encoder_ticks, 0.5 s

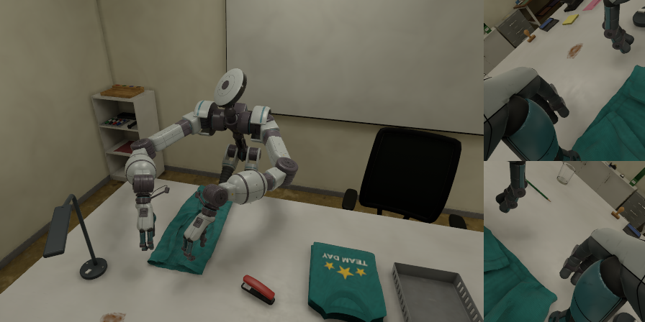R joints 116 28 -74 67 67 -63 19, 1002 -107 115, -2 0 -100, 94 35 -1, 55, tips 21 20 153, 30 96 155, 6 96 155. L joints 116 28 -73 68 65 -64 21, 1000 108 118, -1 1 -100, -95 32 1, 56, tips 21 -20 153, 30 -96 155, 6 -96 155. Torso joints 291. Base. Camera 1821 518 1051, -84 -22 -49, -26 96 1
3372,2363,1212,2808,2808,1330,2262,55,21,20,153,30,96,155,6,96,155,3369,2364,1221,2820,2784,1317,2285,56,21,-20,153,30,-96,155,6,-96,155,291,0,0,2048

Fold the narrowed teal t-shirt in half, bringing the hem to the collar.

3371,2351,1211,2793,2788,1341,2280,55,21,20,153,30,95,155,6,95,154,3367,2354,1220,2807,2776,1325,2289,56,21,-20,153,30,-97,155,6,-96,155,291,0,0,2048
